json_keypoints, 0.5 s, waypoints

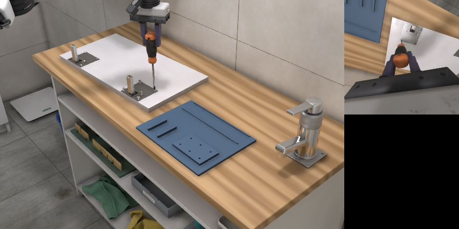R 833 242 196, 0 1 -100, -78 62 0, 31. Camera 481 -944 778, 27 78 -57, 94 -35 -4
{"arm": {"points": [832.7, 241.2, 316.1, 853.1, 225.9, 196.1, 813.1, 257.8, 196.2]}}

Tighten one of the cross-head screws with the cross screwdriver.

{"arm": {"points": [834.3, 237.5, 314.9, 828.5, 217.4, 194.9, 840.4, 257.3, 194.9]}}
